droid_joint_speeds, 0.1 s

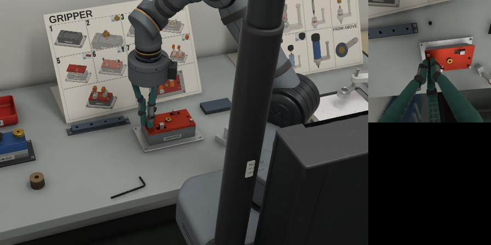R joints 32 -67 32 105 -13 51 166, 490 132 65, -1 0 -100, 59 -81 0, 9. Torso joints 706. Base. Camera -575 488 951, 72 -31 -62, -36 -93 5

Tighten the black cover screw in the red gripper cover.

[0.00, 0.00, 0.00, 0.00, 0.00, 0.00, 0.00, 0.81, 0.000, 0.000, 0.000, 0.00]
